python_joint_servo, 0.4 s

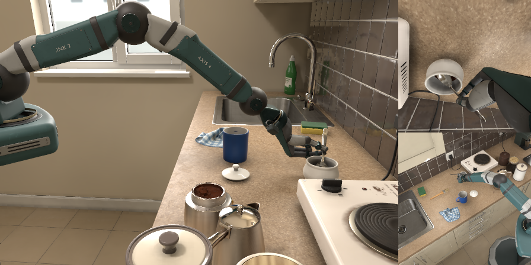R joints 35 63 67 1 -147, 702 -489 77, 58 -80 -13, 26 34 -90, 0, tips 16 40 124, 17 52 124, 6 45 63. Torso joints 718. Camera -65 -890 412, 60 73 -33, 77 -64 -1
arm.servo_j([0.613, 1.100, 1.164, 0.013, -2.573])
arm.gripper.move(0.000)
arm.move_thumb(0.016, 0.040, 0.124)
arm.move_index(0.017, 0.052, 0.124)
arm.move_middle(0.006, 0.045, 0.063)
torso.move(0.718)

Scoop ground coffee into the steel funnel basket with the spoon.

arm.servo_j([0.612, 1.096, 1.163, 0.057, -2.685])
arm.move_thumb(0.016, 0.051, 0.120)
arm.move_index(0.019, 0.043, 0.121)
